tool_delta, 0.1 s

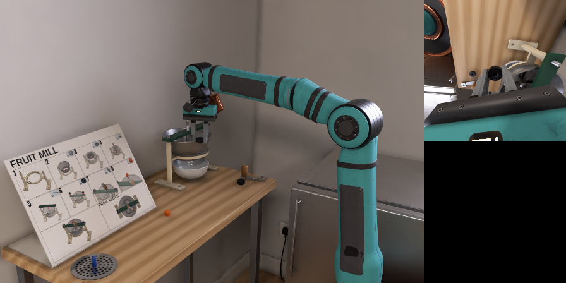R -38 497 1535, 1 100 0, -98 0 21, 28. Camera 689, 0 31 95, 100 -1 0

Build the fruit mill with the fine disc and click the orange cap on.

R497564472499500478472
